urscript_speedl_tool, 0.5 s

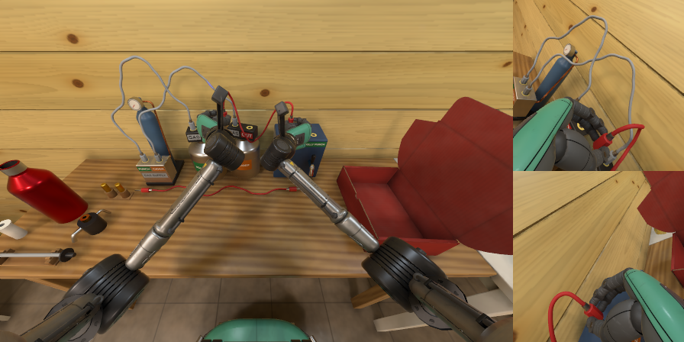R 117 282 530, -16 20 97, 99 1 16, 13, tips 16 34 124, 23 62 125, 7 61 125, -10 43 56, -22 42 51. L -100 240 487, 31 22 92, 95 -2 -32, 13, tips 14 -33 124, 24 -61 125, 6 -61 125, -10 -43 56, -22 -42 51. Base. Head 0 38. Camera 525, 0 69 72, 100 0 0

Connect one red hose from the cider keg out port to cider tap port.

speedl(in_tool([-0.021, 0.001, 0.004, 0.01, -0.03, -0.04]), a=5) # right
rq_move(254) # right
set_thumb([0.000, 0.000, 0.000]) # right
set_index([0.000, 0.000, 0.000]) # right
set_middle([0.000, 0.000, 0.000]) # right
set_ring([0.000, 0.000, 0.000]) # right
set_little([0.000, 0.000, 0.000]) # right
speedl(in_tool([0.000, 0.000, 0.000, 0.00, 0.00, 0.00]), a=5) # left
rq_move(255) # left
set_thumb([0.000, 0.000, 0.000]) # left
set_index([0.000, 0.000, 0.000]) # left
set_middle([0.000, 0.000, 0.000]) # left
set_ring([0.000, 0.000, 0.000]) # left
set_little([0.000, 0.000, 0.000]) # left
set_base([0.000, 0.000, 0.000])
set_head([0.00, 0.00])
